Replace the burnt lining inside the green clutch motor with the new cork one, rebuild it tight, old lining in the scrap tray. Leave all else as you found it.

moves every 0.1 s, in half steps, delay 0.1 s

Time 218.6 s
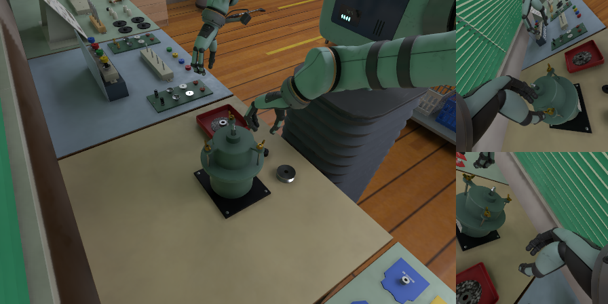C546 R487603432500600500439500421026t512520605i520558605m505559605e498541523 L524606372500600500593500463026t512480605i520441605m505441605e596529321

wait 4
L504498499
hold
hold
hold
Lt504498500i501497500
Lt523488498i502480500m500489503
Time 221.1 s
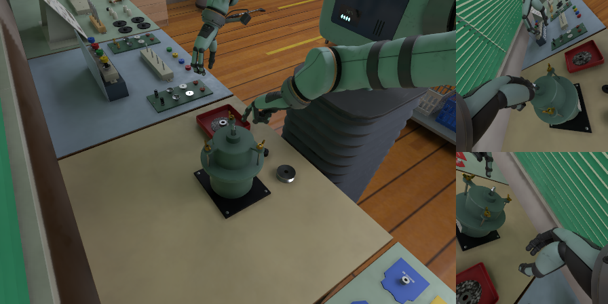C546 R487603432500600500439500421026t512520605i520558605m505559605e498541523 L524606372500600500593500463000t528433580i524407602m505466555e597529321

Rt523512498i501519500m500511503 Lt500501500
Rt540529488i502543492m500535502
Rt540544474i502551481m499551494
Rt520552463i501539481m498556479
Rt497544466i500520486m498537479
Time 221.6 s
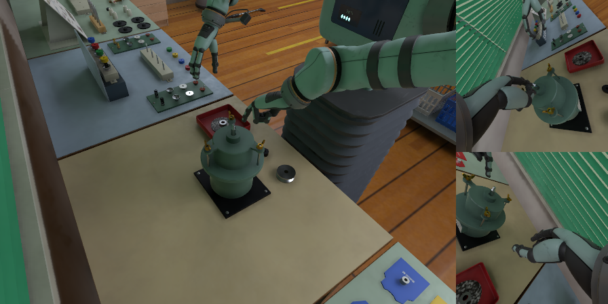C546 R487603432500600500439500421038t551543596i522597600m506590608e498541523 L524606372500600500593500463000t527434580i524408602m505466554e597529321

Ri500507493
Rt490512492i500501498m500504495
Rt495499503i501495505m500481513
Rt494491511i502486512m500433514
Rt488485515i502480514m501411482
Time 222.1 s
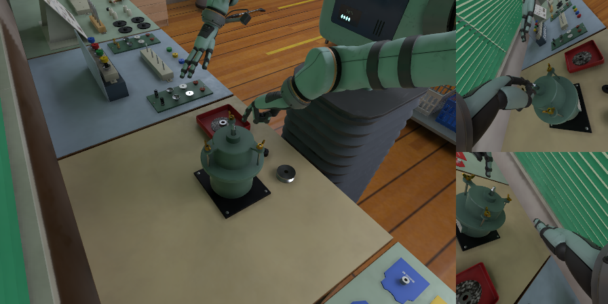C546 R487603432500600500439500421021t548586564i522615587m504623591e498541523 L524606372500600500593500463000t527434580i524408602m505466554e597529321

Rt482485512i502486509m501430452
Rt484489507i501490505
Rt490493503i500494503
Rt496498499m500500493
Rt499497500m500501497
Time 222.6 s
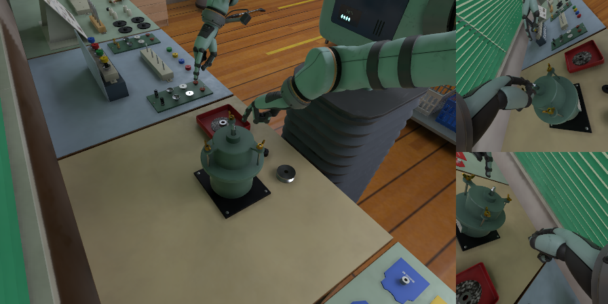C546 R487603432500600500439500421000t528568579i525595601m505533556e498541523 L524606372500600500593500463000t527434580i524408602m505466554e597529321

R503498491500496500500 L506500506500494500500
R504502472500486500500 L513504515500486500500
R504508453500478500500 L519512521500478500500
R504510438500472500500 L523518527500470500500
R504510430500468500500 L523524527500464500500
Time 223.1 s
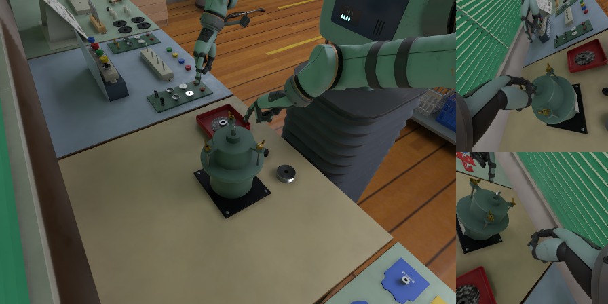C546 R488604426500600500447500415000t527566579i524593602m505534554e495543518 L526608374500600500596500473000t527434580i524408602m505466554e596532320

R507512427500466500500 L520528525500464500500
R507512427498464501500 L517526520500470500500
R507512427498464501500 L509520510500478500500
R507512427498466501500 L506512505500488500500
R505512427498466501500
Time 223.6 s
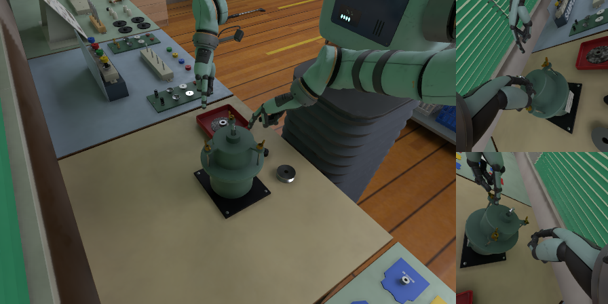C546 R488608406500600501477501403000t527565580i524593602m505534554e490549500 L530615380500600500600500502000t527434580i524408602m505466554e590541322

R506512429498466501500 L502498501500498500500
R506510431498468501500
R505508442501472502500
R504506459501480502500
R504502478498488501500
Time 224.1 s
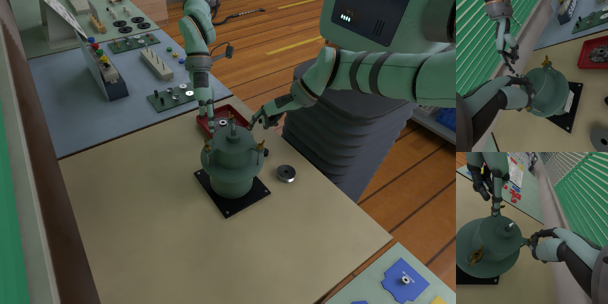C546 R489612387500600501507501400000t527565580i524593602m505534554e489555481 L530616380500600500600500504000t527434580i524408602m505466554e589542322

R502498493
hold
L502498501
hold
R502498501
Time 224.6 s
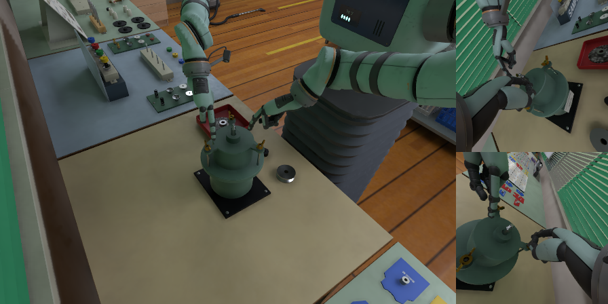C546 R489613383500600500513500401000t527565580i524593602m505534554e489557478 L530616380500600500600500504000t527434580i524408602m505466554e589542322

R502500501
R502510499 L501510502
R502522499 L501522502
R502526499 L501526502e494518502
R499524498 L502524501
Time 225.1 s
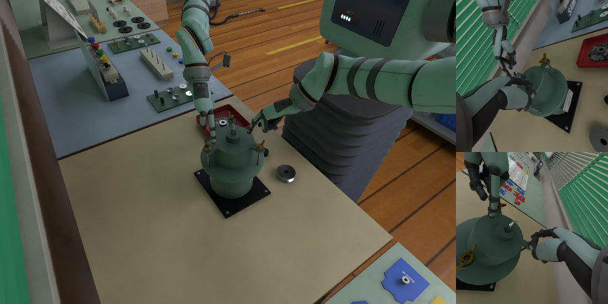C546 R489616383500600500513500401000t527565580i524593602m505534554e490559478 L530619380500600500600500504000t527434580i524408602m505466554e589544322

R492514488 L502520499
R484502476 L501516502
R474498483
R464498498i498500500 L500512500
R467498521
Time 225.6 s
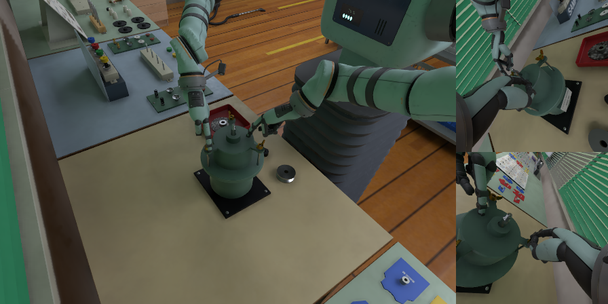C546 R486619380500600500513500401000t527565580i527592603m505534554e491562473 L530622380498600500600502504000t527434580i524404601m505466554e589548322

R479500540i497500499
R501500546i496498500 L496510501498500494500i500504502
R522500539i497495502 L499508502i499505502
R537498518i500496502
R540498494i500495502e500490492
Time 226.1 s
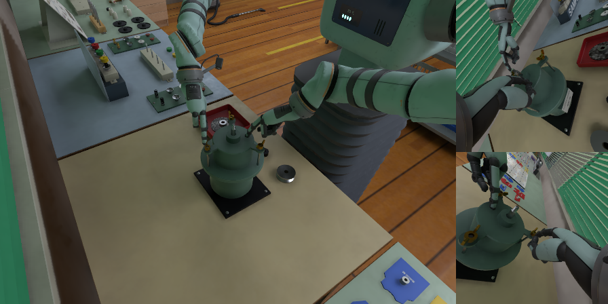C546 R485619387500600500512500401000t527565580i520598599m505534554e490562481 L530622380497600501600503504000t527434580i525405601m505466554e589548322

R531500472i505494502e503494468 Li500506502
R518502457i506494502 Li500507502
R497504457i507497501
R479506467i507502500 Li501508503
R467510489i505506499
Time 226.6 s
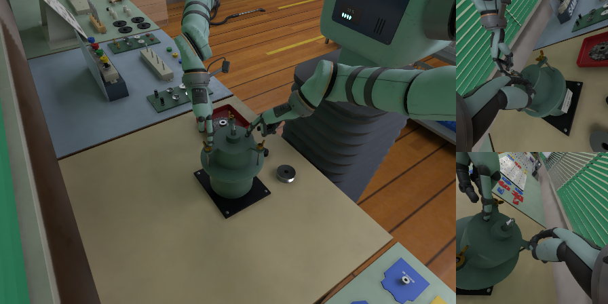C546 R488618380500600498512498401000t527565580i522580604m505534554e491561475 L530622380497600500600503504000t527434580i523404600m505466554e589548322

R464512511i503512498
R471510530i501509499 Li502510503
R487508541i499507498 L500508500
R510504541i499504499 Li500511504
R530502531i498501500
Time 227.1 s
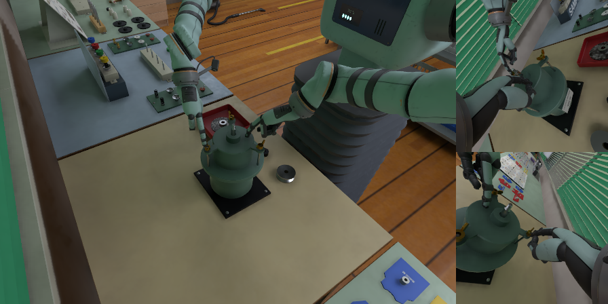C546 R483619385500600499513499401000t527565580i529595601m505534554e490562478 L529622380497600501600503504000t527434580i526406600m505466554e589548322

R542500506i497499501
R542498485i499495502 Li498511504
R532500467i503494502
R516502456i507496502
R494504460i509499501 Li500511503
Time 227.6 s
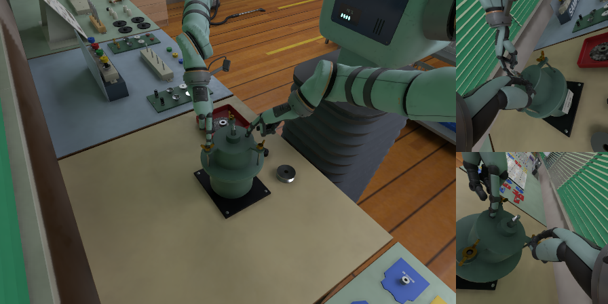C546 R489619383500600499511499401000t527565580i516591602m505534554e490561478 L529622380497600500600503504000t527434580i523407602m505466554e589548322

R475504474i509500500 Li501511503
R465498500i502500500
R468498524 Li499513504
R484498543
R504498547 Li498513504
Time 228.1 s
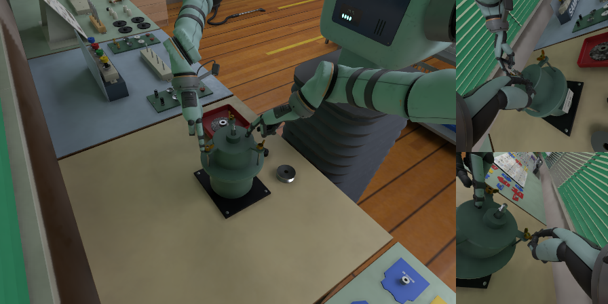C546 R482620382500600500513500401000t527565580i525593602m505534554e491563474 L529622380497600500600503504000t527434580i525406601m505466554e589548322

R522498537i500499500e493490533
R536498522i500498501e495488518 Li499514504
R541498496i502497501 Li499514504
R536498474i502496501
R521498458i503498500 Li499514504
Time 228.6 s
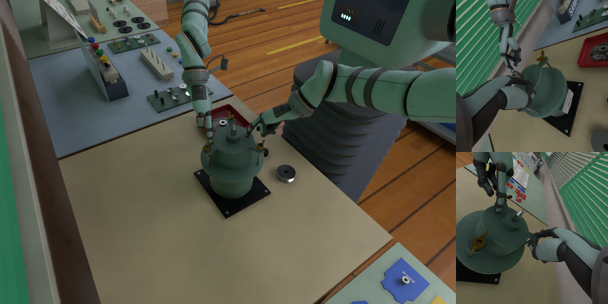C546 R489620387500600500512500401000t527565580i523591603m505534554e490561481 L529622380497600500600503504000t527434580i524407602m505466554e589548322

R500498452
R479498465i502502499
R466496483i501503499 Li499515504
R463498509i500503499
R469498528i499503499
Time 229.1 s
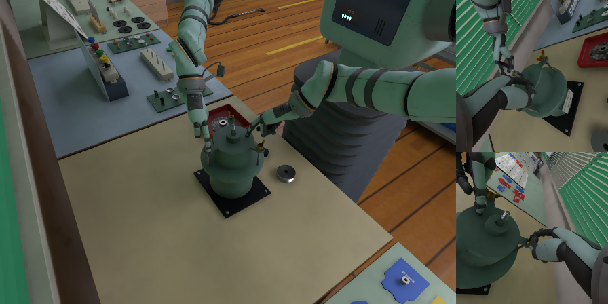C546 R485620379500600500513500401000t527565580i527590602m505534554e491562472 L529622380497600500600503504000t527434580i525406601m505466554e589548322

R485498532i499502500 Li498516504
R500498527i498501500
Ri497499501
R502498508 Li498516504
R504498505
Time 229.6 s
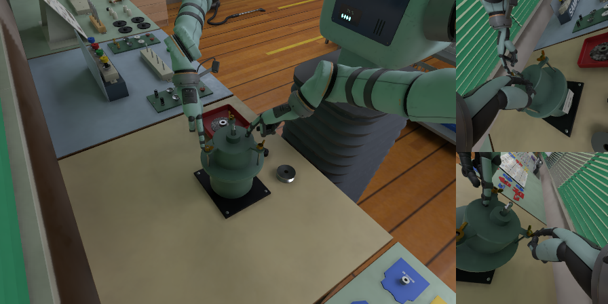C546 R482620384500600500513500401000t527565580i525598599m505534554e490562477 L529622380497600500600503504000t527434580i525407602m505466554e589548322

Ri499495502
hold
R517498516i499494503 Li498516504
R537498526i500493503
R543498510i501492503
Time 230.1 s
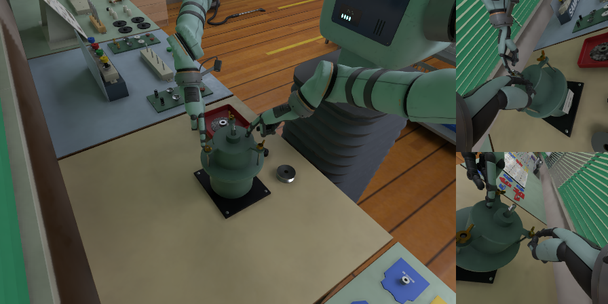C546 R484620386500600500512500401000t527565580i519599599m505534554e490562479 L529622380497600501600503504000t527434580i525407602m505466554e589548322

R541498483i508490504 Li498516504
R527500465i510492503
R504500457i507497501
R488500468i504498500
R481500487i502502500
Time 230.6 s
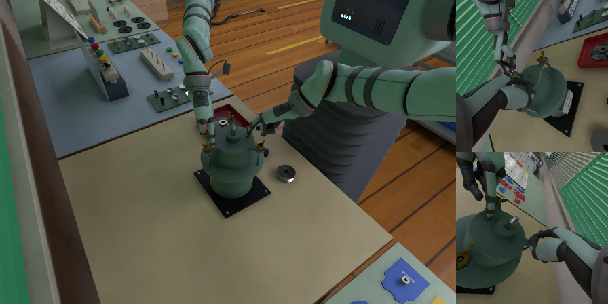C546 R489620380500600500512500401000t527565580i525582605m505534554e491562475 L529622380497600500600503504000t527434580i524408602m505466554e589548322

R480498498i501504499
R482498503i499506499
R487498504i497506499
R491496505i495505499
Ri495504499
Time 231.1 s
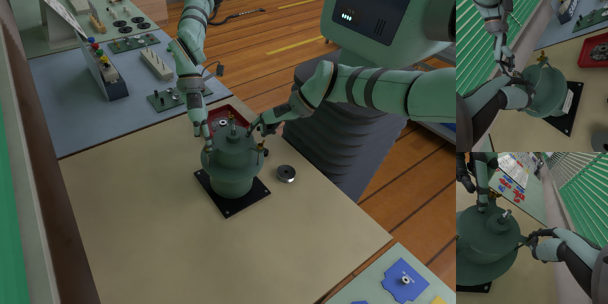C546 R486620380500600500514500401000t527565580i530590603m505534554e491563473 L529622380497600500600503504000t527434580i524407602m505466554e589548322

Ri494503499
hold
Ri495501499
Ri494500500
R497498503i494499500
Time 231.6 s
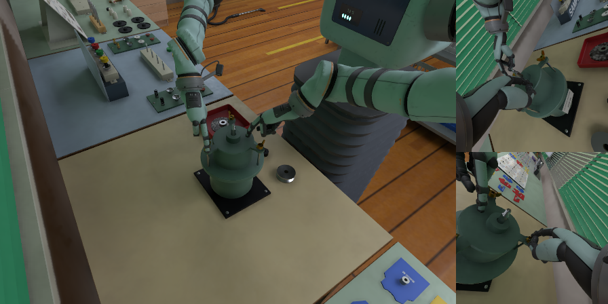C546 R485620380500600500513500401000t527565580i526594601m505534554e491563473 L529622380497600500600503504000t527434580i524408602m505466554e589548322

R494498506i494499500
R490498509i496498501
R491498511
R493498512i498498501
R495498512i498496501 Li498517504
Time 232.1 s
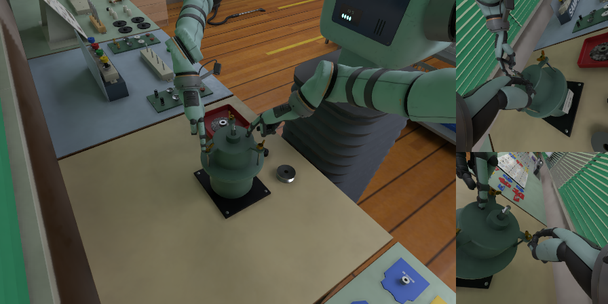C546 R484620381500600500513500401000t527565580i522596600m505534554e491563475 L529622380497600500600503504000t527434580i524408602m505466554e589548322

R496500514i498495502
R498500515i499496502e497492509
R500498515i499494503e497492511
R505498515i500494502
R507498515i500493503
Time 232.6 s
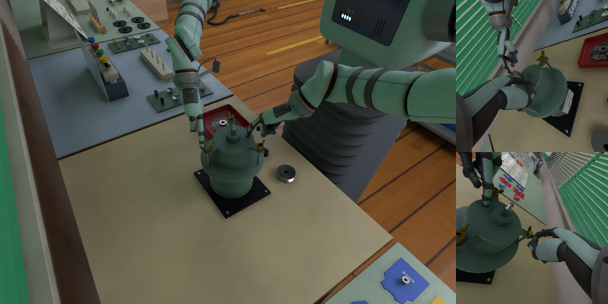C546 R483620384500600500513500401000t527565580i521596600m505534554e490562477 L529622380497600501600503504000t527434580i525408602m505466554e589548322

R508500512i500493503
R509498510i502493503
R511498509i503494502 Li498516504
R514498506i504496501
R515498502i503499500
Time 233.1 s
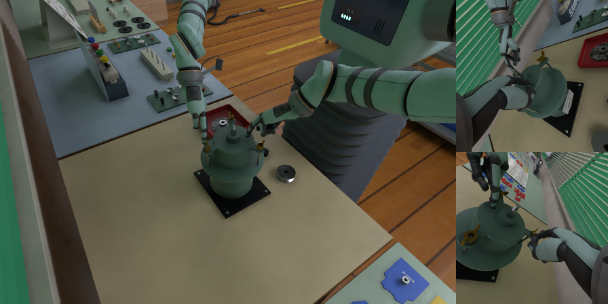C546 R485620387500600500512500401000t527565580i521588604m505534554e490561480 L529622380496600500600504504000t527434580i524408602m505466554e589548322

R514498498i504502499
R513496496
R513496494i502504498
R510498493i500504499
R508498491i499504499
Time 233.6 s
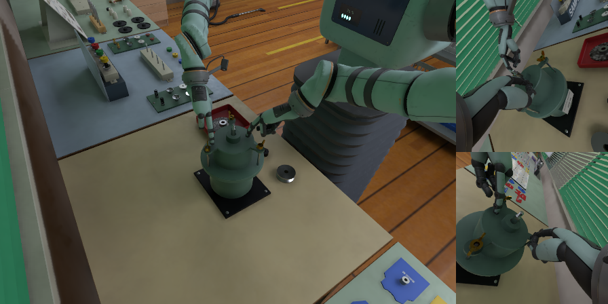C546 R488620386500600500513500401000t527565580i525589603m505534554e490561480 L529622380497600500600503504000t527434580i524408602m505466554e589548322

R505498490
R505498490
R503498491
R503498489
R501498489
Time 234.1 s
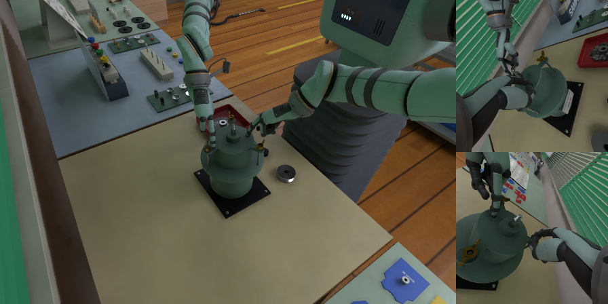C546 R489620383500600500513500401000t527565580i524592602m505534554e490561477 L529622380497600500600503504000t527434580i524408602m505466554e589548322

R497498490
R495496491
R495496491 Li498515504
R493498492
R492498494
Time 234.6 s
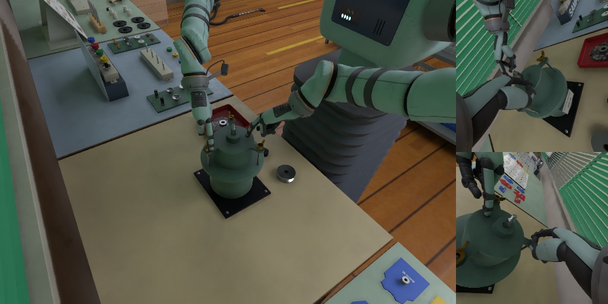C546 R488620381500600500513500401000t527565580i524592602m505534554e491562475 L529622380497600500600503504000t527434580i524408602m505466554e589548322

R491498497
R489498499
R488498502
R489498503i497500500 Li499516504
R489498505
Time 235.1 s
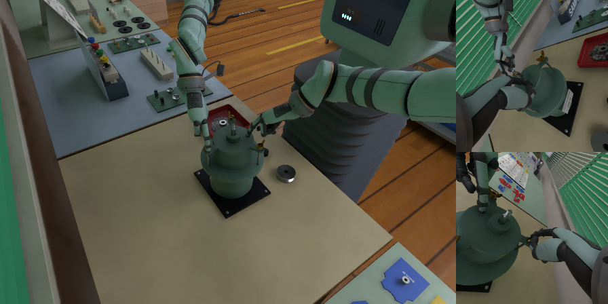C546 R486620380500600500513500401000t527565580i527593602m505534554e491563473 L529622380497600500600503504000t527434580i524407602m505466554e589548322

R488498508
R489498512i496498501
R491498513
R494498514i496496501 Li498516504
R496498516i496495502
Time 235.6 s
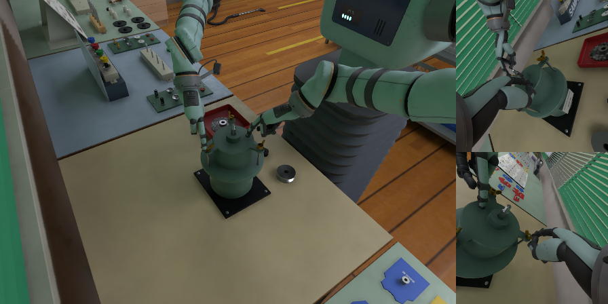C546 R483620382500600500513500401000t527565580i525596601m505534554e491563475 L529622380497600501600503504000t527434580i525407602m505466554e589548322

R498498515
R500500515i498495502
R503500516i499494502 Li497516504
R505498515i499493503
R508498512i500493503
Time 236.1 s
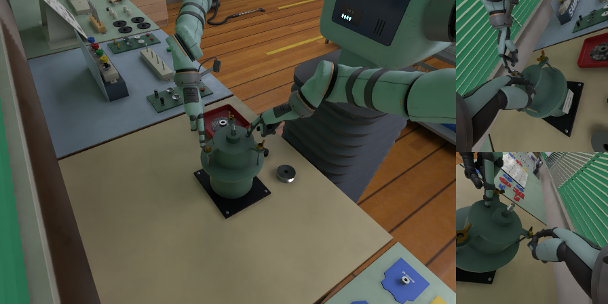C546 R483620385500600500512500401000t527565580i521595601m505534554e490562478 L529622380497600501600503504000t527434580i524408602m505466554e589548322

R511500509i500493502
R513500509i502494502
R514498506i503497501
R515498502
R516498499i504499500 Li499516503
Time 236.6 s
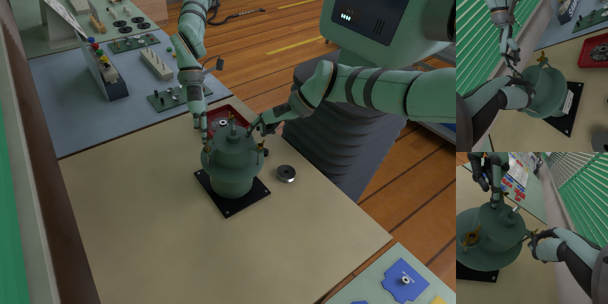C546 R485620387500600500512500401000t527565580i519588603m505534554e490562480 L529622380496600500600504504000t527434580i523408602m505466554e589548322

R518498497i505500500
R517498495i506501500
R517498493
R516498491i507502499
R515498487i507506498 Li500514504
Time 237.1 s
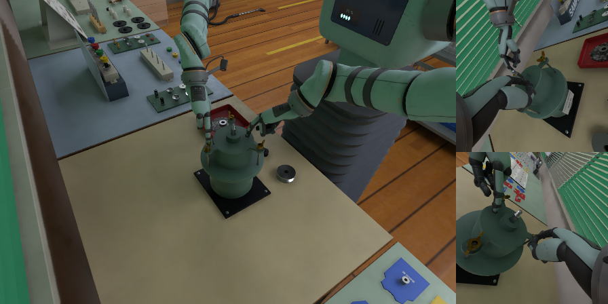C546 R487620386500600500511500401000t527565580i520585604m505534554e490561480 L529622380496600500600504504000t527434580i523409602m505466554e589548322

R514500485i508507497
R512500486i509510497 Li500515504
R510500484i509511496 Li500514504
R509500483i509513495
R504498499500500500500i508515494 L503498497500500500500
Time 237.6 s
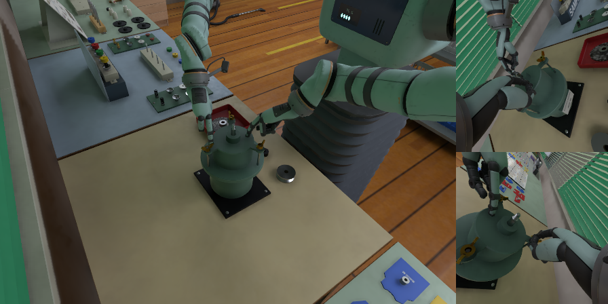C546 R488620384500600499512499401000t527565580i524582605m505534554e490562478 L529622380496600500600504504000t527434580i523408602m505466554e589548322

Ri507515494 Li501514503
Ri506514494 Li500512502
Ri504513495
Ri504514495 Li499508501
Ri504515494 Li499507501
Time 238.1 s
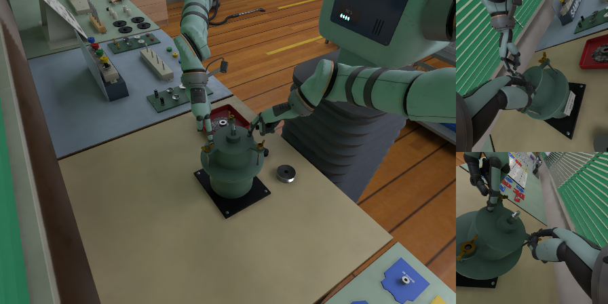C546 R487620384500600500511500401000t527565580i527586604m505534554e490562478 L528621380495600500600505505000t527434580i524416604m505466554e590548322

Ri505515494 L506502498i499506501
R507494502i504516493 L508482498i500504501
R503490511i504517493 L510460497i500502501
R503474511i503516492 L510446493500496500500i500493499
R506458506500500500500i500512494 L514446490500492500500i500489497
R518456518500504500500i499511494 L527466471500486500500i500490497
